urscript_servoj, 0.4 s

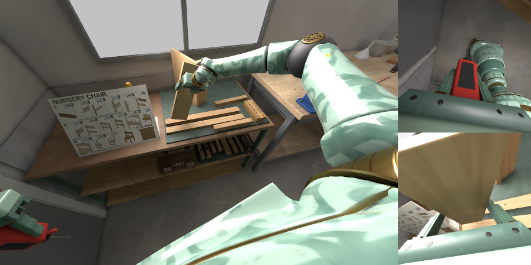R joints 104 40 -118 81 -120 34 68, 686 -249 245, 68 18 -71, -15 -91 -38, 95. L joints 57 69 -52 124 -140 139 0, 318 323 237, -29 0 -96, -1 -100 0, 42. Torso joints 363. Base. Head -27 50. Camera 126 -35 625, 57 -29 -77, -45 -89 0
servoj([1.8095, 0.7060, -2.0636, 1.4075, -2.1029, 0.5991, 1.1933]) # right
rq_move(35) # right
servoj([0.9938, 1.2010, -0.9155, 2.1684, -2.4455, 2.4224, -0.0021]) # left
rq_move(158) # left
set_torso([0.363])
set_base([0.000, 0.000, 0.0000])
set_head([-0.4677, 0.8791])

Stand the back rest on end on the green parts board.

servoj([1.7494, 0.4211, -2.0966, 1.0491, -2.0571, 0.5153, 0.8575]) # right
rq_move(59) # right
servoj([0.9941, 1.2025, -0.9135, 2.1699, -2.4431, 2.4232, -0.0018]) # left
rq_move(181) # left
set_base([0.000, 0.000, -0.0001])
